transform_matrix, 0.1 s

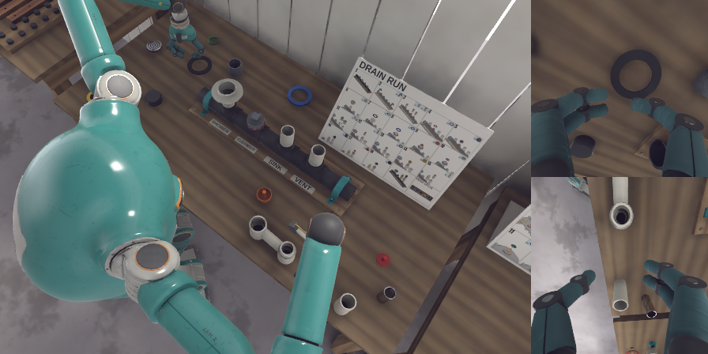R 442 -286 166, 1 0 -100, 86 51 1, 67, tips 0 -43 145, 12 42 146, -12 41 146. L 311 583 59, 0 -1 -100, 87 -50 0, 28, tips 0 23 130, 12 -22 131, -12 -22 131. Base. Camera 250 -474 1101, 15 43 -89, 95 -32 1
right matrix: -0.514 0.858 0.006 0.442 0.858 0.514 0.002 -0.286 -0.002 0.006 -1.000 0.166; gripper: 0.067; thumb: 0.000 -0.043 0.145; index: 0.012 0.042 0.146; middle: -0.012 0.041 0.146
left matrix: 0.496 0.868 0.002 0.311 0.868 -0.496 -0.005 0.583 -0.004 0.004 -1.000 0.059; gripper: 0.028; thumb: 0.000 0.023 0.130; index: 0.012 -0.022 0.131; middle: -0.012 -0.022 0.131
base: 0.000 0.000 0.000

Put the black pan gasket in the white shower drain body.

right matrix: -0.514 0.858 0.006 0.442 0.858 0.514 0.001 -0.286 -0.002 0.006 -1.000 0.166; gripper: 0.068
left matrix: 0.496 0.868 0.003 0.304 0.868 -0.496 -0.001 0.602 0.000 0.003 -1.000 0.045
